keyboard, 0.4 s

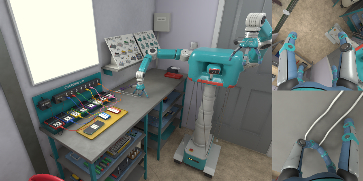R 32 737 1462, 0 100 0, 61 0 79, 0, tips 0 -5 112, 85 0 117, 0 6 113, -84 0 118. L 614 254 929, -1 100 0, -84 -1 55, 126, tips 0 73 123, 73 0 123, 0 -73 123, -73 0 123. Base. Camera 741, -1 42 91, 100 2 0

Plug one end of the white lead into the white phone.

R> d60 r6 s32 q6 index -5 0 2 ring 5 0 2
